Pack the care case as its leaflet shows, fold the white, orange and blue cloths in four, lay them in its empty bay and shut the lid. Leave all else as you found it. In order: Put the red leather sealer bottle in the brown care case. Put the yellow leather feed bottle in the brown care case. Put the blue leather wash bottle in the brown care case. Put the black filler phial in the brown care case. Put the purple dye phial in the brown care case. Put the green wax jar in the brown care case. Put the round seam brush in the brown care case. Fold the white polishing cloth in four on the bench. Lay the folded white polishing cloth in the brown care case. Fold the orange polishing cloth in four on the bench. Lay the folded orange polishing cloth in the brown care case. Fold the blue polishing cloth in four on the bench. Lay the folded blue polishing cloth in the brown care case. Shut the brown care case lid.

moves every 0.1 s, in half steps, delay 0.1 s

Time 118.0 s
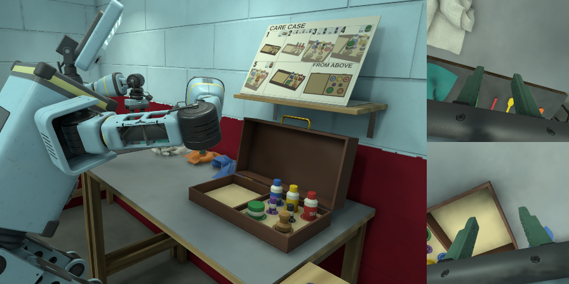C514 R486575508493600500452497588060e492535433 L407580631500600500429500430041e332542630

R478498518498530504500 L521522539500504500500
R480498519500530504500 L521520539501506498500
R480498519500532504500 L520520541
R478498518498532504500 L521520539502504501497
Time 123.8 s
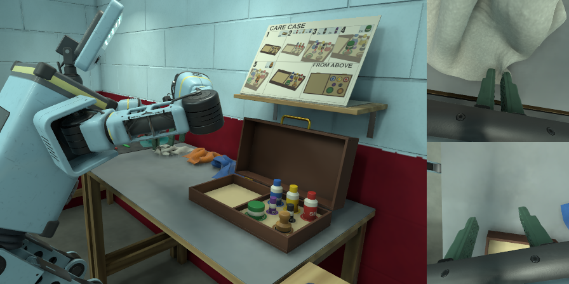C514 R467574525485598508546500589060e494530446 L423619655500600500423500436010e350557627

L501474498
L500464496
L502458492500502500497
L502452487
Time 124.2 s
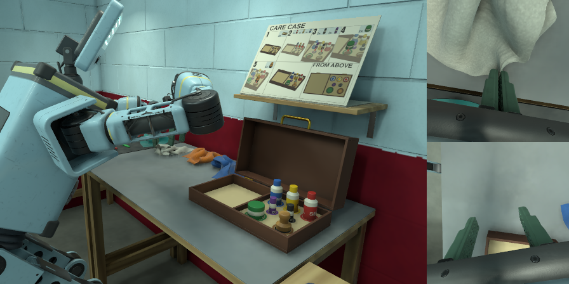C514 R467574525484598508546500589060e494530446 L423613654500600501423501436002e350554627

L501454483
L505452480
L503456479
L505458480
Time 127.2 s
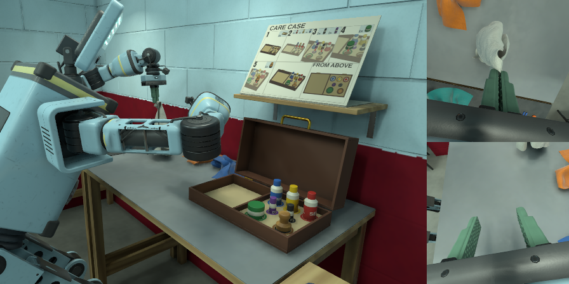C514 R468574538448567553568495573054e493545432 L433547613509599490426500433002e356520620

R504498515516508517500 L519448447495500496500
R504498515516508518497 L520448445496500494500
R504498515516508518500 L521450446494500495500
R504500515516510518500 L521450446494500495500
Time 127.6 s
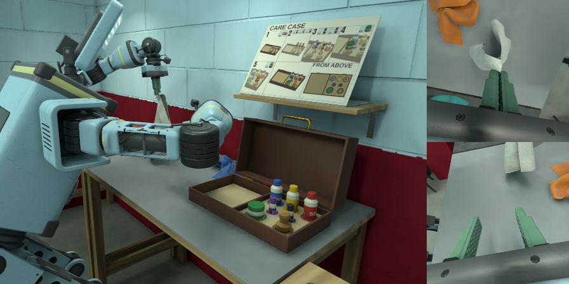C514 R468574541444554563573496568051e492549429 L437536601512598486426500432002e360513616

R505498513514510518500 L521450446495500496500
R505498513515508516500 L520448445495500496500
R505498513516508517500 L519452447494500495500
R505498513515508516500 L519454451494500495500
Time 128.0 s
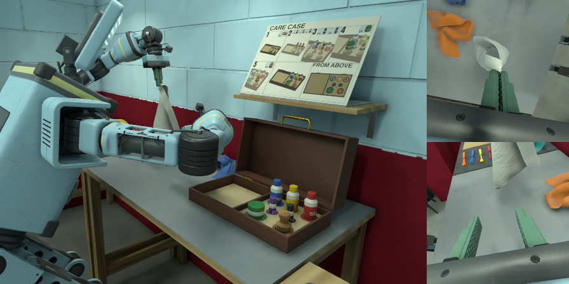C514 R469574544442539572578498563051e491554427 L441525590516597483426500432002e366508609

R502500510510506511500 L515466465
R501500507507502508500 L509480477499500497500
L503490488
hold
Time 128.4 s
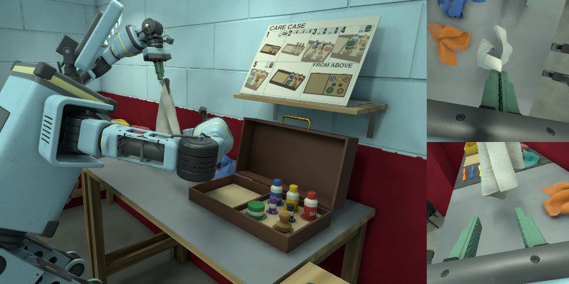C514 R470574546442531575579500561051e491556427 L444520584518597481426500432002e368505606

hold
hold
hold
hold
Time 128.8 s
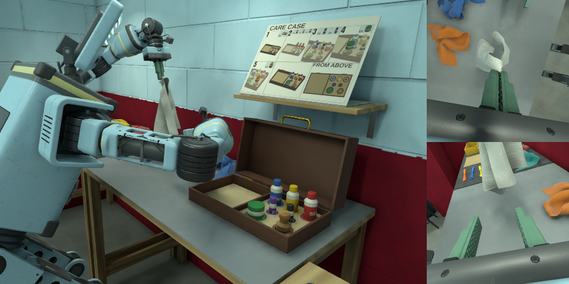C514 R470574546442531575579500561051e491556427 L444519584518597481426500432002e368505606

hold
hold
hold
hold
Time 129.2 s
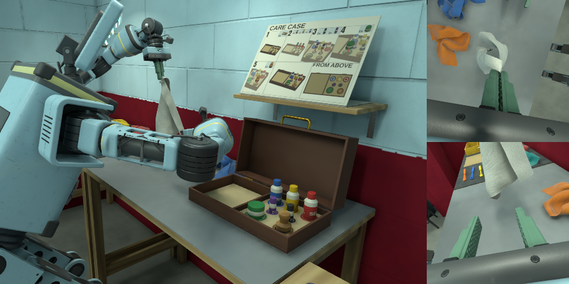C514 R470574546442531575579500561051e491556427 L444520584518597481426500432002e368505606

hold
hold
hold
hold
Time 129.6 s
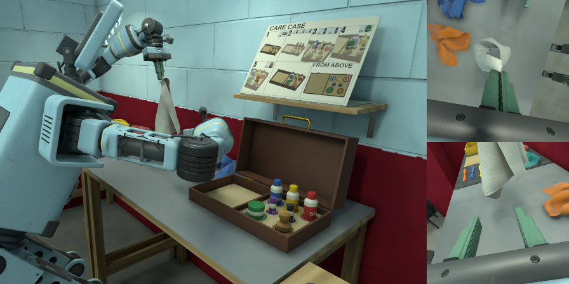C514 R470574546442531575579500561051e491556427 L444520584518597481426500432002e368505606

hold
hold
hold
hold
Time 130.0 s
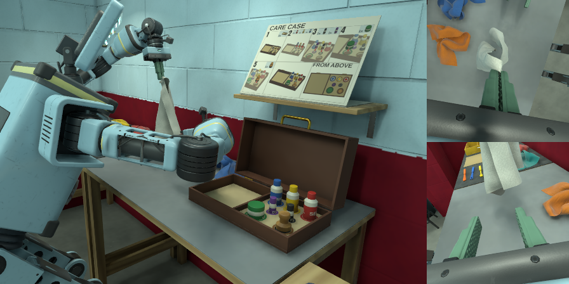C514 R470574546442531575579500561051e491556427 L444520584518597481426500432002e368505606

hold
hold
hold
hold
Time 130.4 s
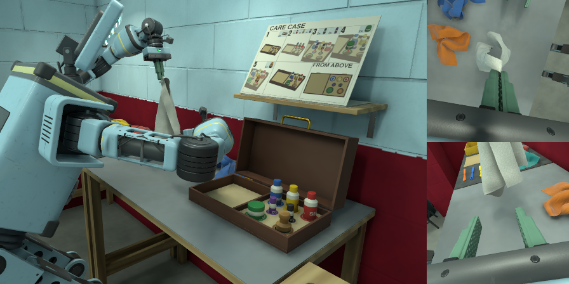C514 R470574546442531575579500561051e491556427 L444520584518597481426500432002e368505606

hold
hold
hold
hold
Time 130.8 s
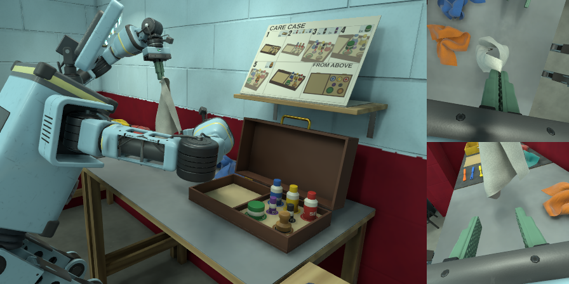C514 R470574546442531575579500561051e491556427 L444520584518597481426500432002e368505606

hold
hold
hold
hold
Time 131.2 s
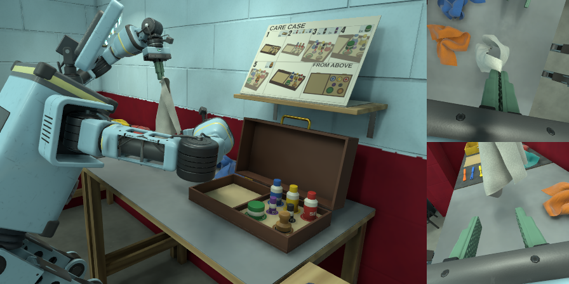C514 R470574546442531575579500561051e491556427 L444520584518597481426500432002e368505606

hold
hold
hold
hold
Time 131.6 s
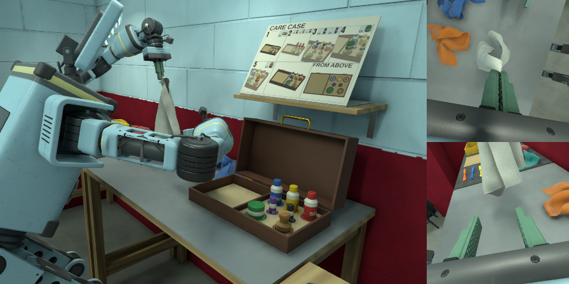C514 R470574546442531575579500561051e491556427 L444520584518597481426500432002e368505606

hold
hold
hold
hold
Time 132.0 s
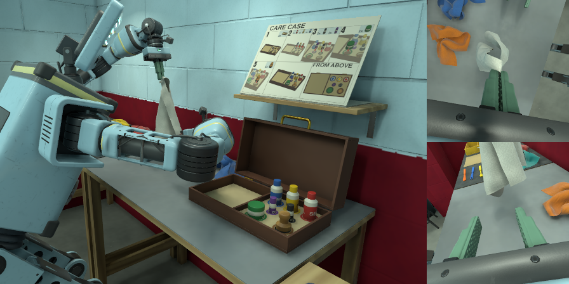C514 R470574546442531575579500561051e491556427 L444520584518597481426500432002e368505606

hold
hold
hold
hold
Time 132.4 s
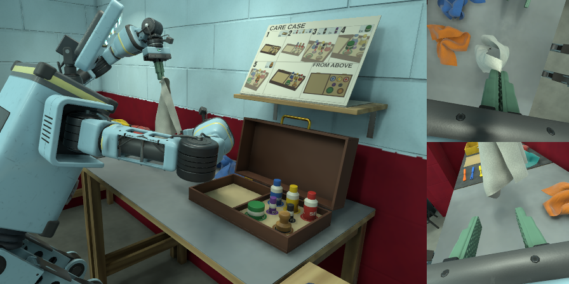C514 R470574546442531575579500561051e491556427 L444520584518597481426500432002e368505606

hold
hold
hold
hold
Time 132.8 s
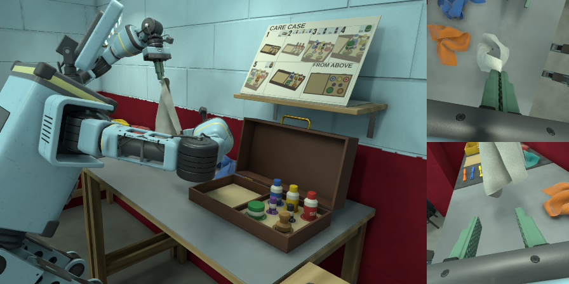C514 R470574546442531575579500561051e491556427 L444520584518597481426500432002e368505606

hold
hold
hold
hold
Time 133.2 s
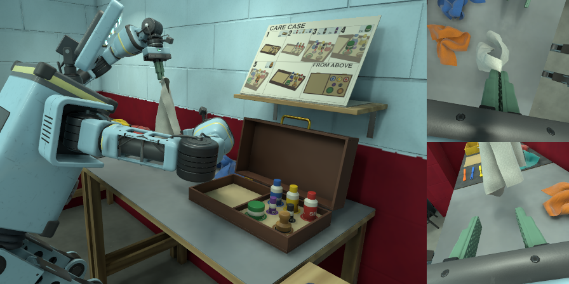C514 R470574546442531575579500561051e491556427 L444520584518597481426500432002e368505606

hold
hold
hold
hold
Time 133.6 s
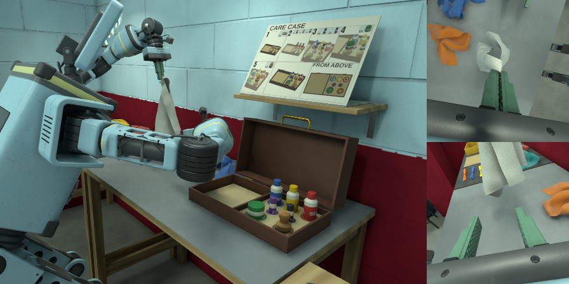C514 R470574546442531575579500561051e491556427 L444520584518597481426500432002e368505606

hold
hold
hold
hold
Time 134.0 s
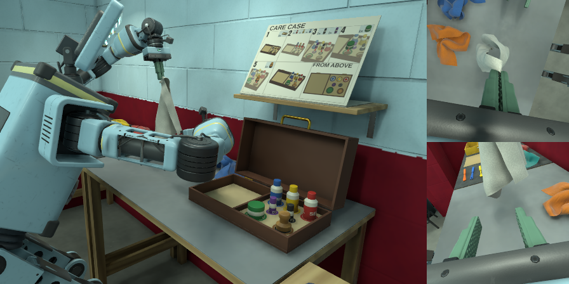C514 R470574546442531575579500561051e491556427 L444520584518597481426500432002e368505606

hold
hold
hold
hold
hold
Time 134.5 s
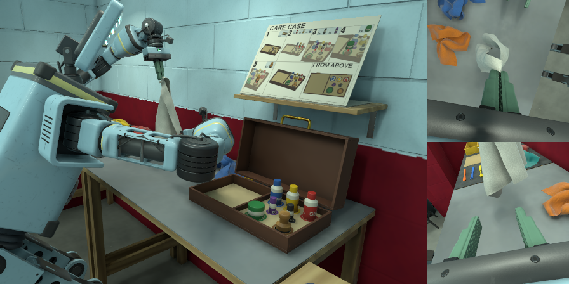C514 R470574546442531575579500561051e491556427 L444520584518597481426500432002e368505606

hold
hold
hold
hold
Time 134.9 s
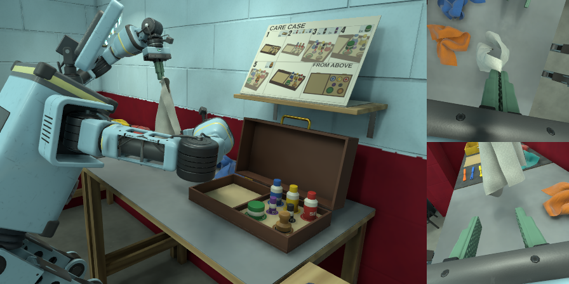C514 R470574546442531575579500561051e491556427 L444520584518597481426500432002e368505606

hold
R499498502500504500500
R497498505500510500500
R495500511502518501500
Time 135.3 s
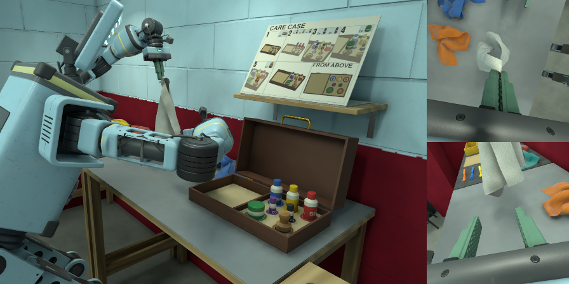C514 R470573546443531576580500559051e491556427 L444520584518597481426500432002e368505606

R494502517502526501497
R495502520502530501500
R495500520502532501500
R494498517502528501500e501466498
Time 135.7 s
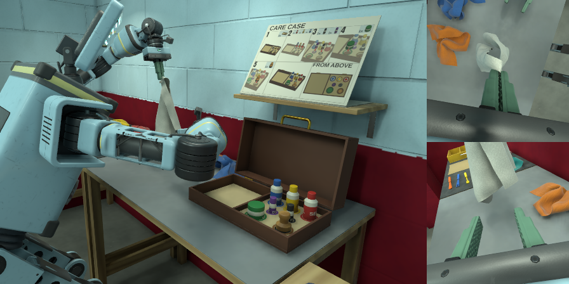C514 R468574550459530586590500543048e490553425 L444520584517597481426500432002e368505606

R497498516503526499500
R489496515504518502500e507436514
R479492512505510504500e504428524 Le500504500
R494498508501512503500e500418529
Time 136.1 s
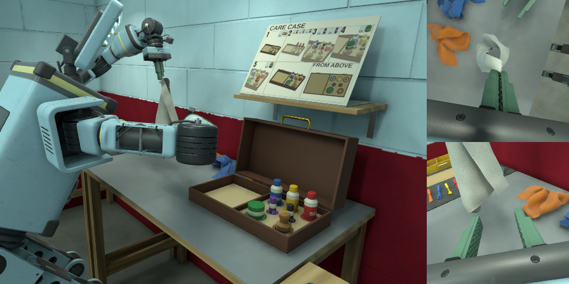C514 R466573553473527593596500528048e491541427 L444520584517597481426500432002e368506606

R508504506498516499500e497428525
R511506505499518497500e497448521
R501504507500516500500e498456528
R496500513502522501500e499452539
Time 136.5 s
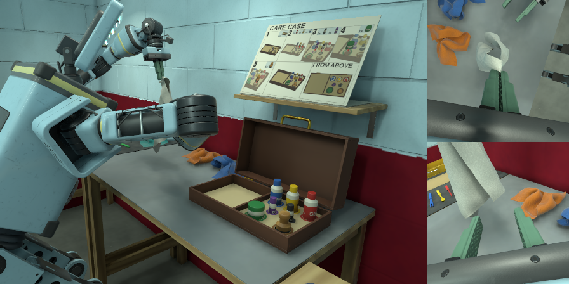C514 R467573554484526595599499517048e490528433 L444520584518597481426500432002e368505606

R494500517502528501497e499452553
R495502515500532500500e500464555
R494500517502532501500e503478559
R491500518502532501500e506494567
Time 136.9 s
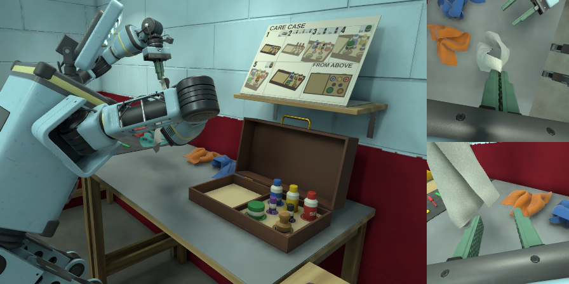C514 R465573557504525597600500496045e490520444 L444520584517597481426500432002e368505606

R485500522502532501500e508502577
R476502526500530500500e503506592
R473504525500526500500e502514589
R480502519501520498500e500516571
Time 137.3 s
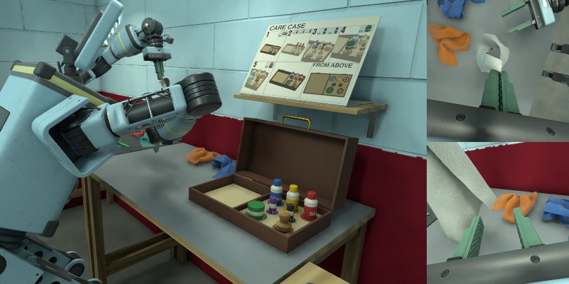C514 R461573563525525594597500474045e491522462 L444520584517597481426500432002e368505606

R488500512501512498500e499514544
R496500505500506500500
hold
L500500500
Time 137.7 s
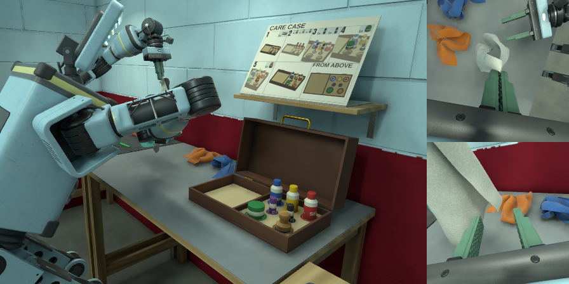C514 R459573565533525591594500466045e491523468 L444520584518597481426500432002e368505606

hold
R500500500
hold
hold
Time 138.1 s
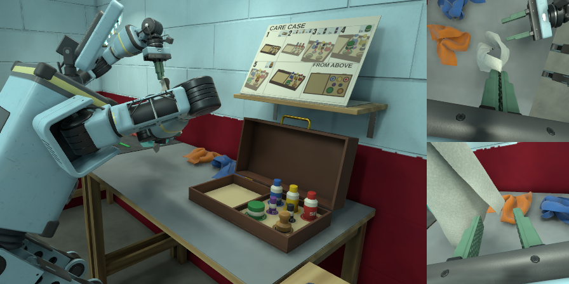C514 R459573565533524591594500466045e491523468 L444520584518597481426500432002e368506606

hold
hold
hold
hold
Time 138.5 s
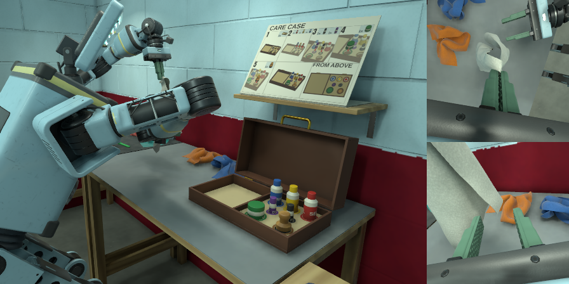C514 R459573565533524591594500466045e491523468 L444520584518597481426500432002e368506606

hold
hold
hold
hold
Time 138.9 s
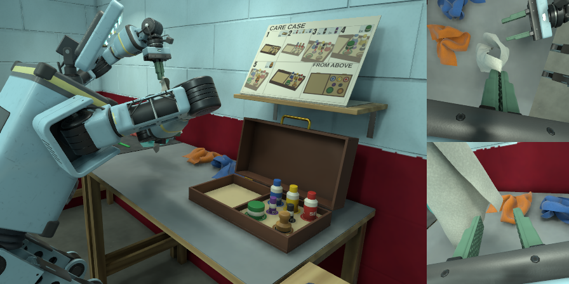C514 R459573565533524591594500466045e491523468 L444520584518597481426500432002e368506606

hold
hold
R502500505
R505500513500500500497
R510502525
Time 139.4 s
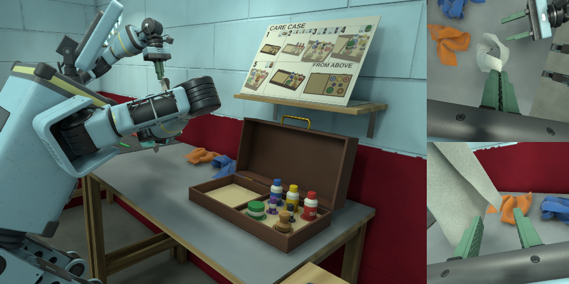C514 R459573566533524591594500466045e491523469 L444520584518597481426500432002e368506606

R515502534
R519502540
R517502539
R513502528
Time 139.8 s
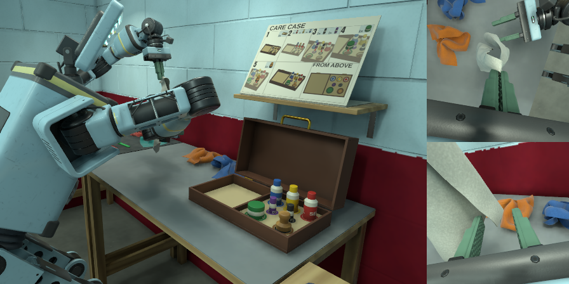C514 R463574574533524591594500466042e490524473 L444520584518597481426500432002e368506606

R507502517
hold
hold
hold
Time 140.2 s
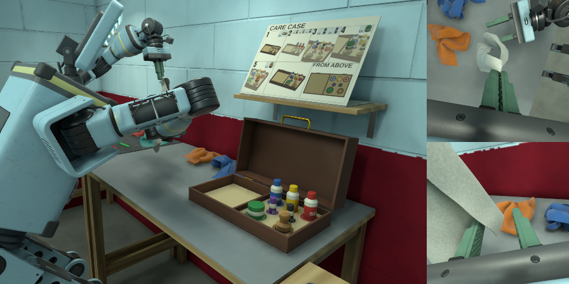C514 R464574576533524591594500466042e490524474 L444520584518597481426500432002e368506606

R502500501500500500491
hold
R500500500500500500491
R500500500500500500491
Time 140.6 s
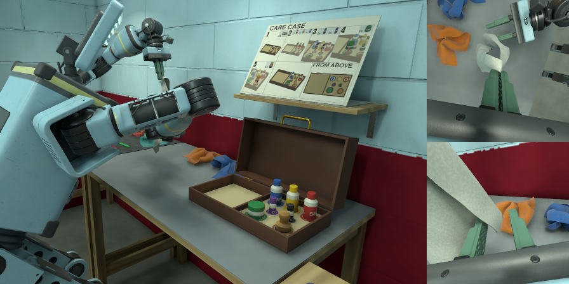C514 R464574576533524591594500467032e490524474 L444520584518597481426500432002e368506606

hold
R500500500500500500491
hold
R500500500500500500494
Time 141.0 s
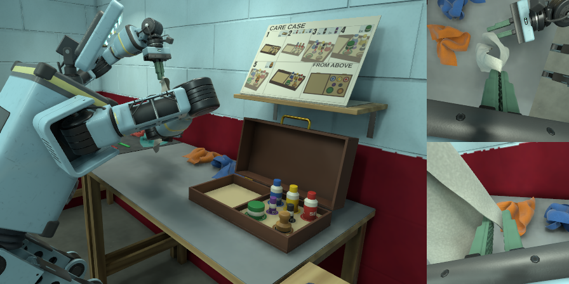C514 R464574576533524591594500467015e490524474 L444520584518597481426500432002e368506606

hold
R500500500500500500497
hold
R500500500500500500497
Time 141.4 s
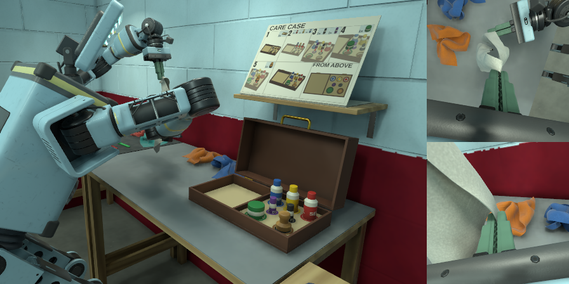C514 R464574576533524591594500467002e490524474 L444520584518597481426500432002e368506606

hold
hold
hold
hold
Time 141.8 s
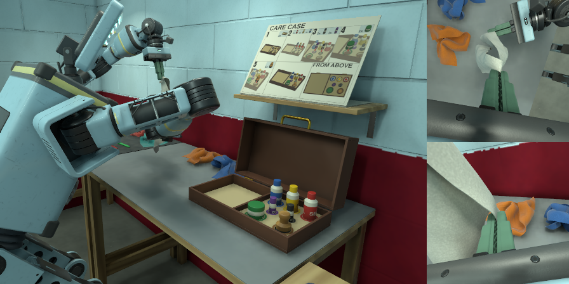C514 R464574576533524591594500467002e490524474 L444520584518597481426500432002e368506606

hold
hold
hold
hold
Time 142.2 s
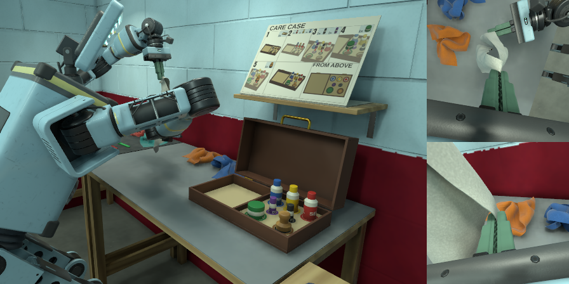C514 R464574576533524591594500467002e490524474 L444520584518597481426500432002e368506606

hold
hold
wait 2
R499498497500496500500 L499502502
R499496497500492500500 L500504504
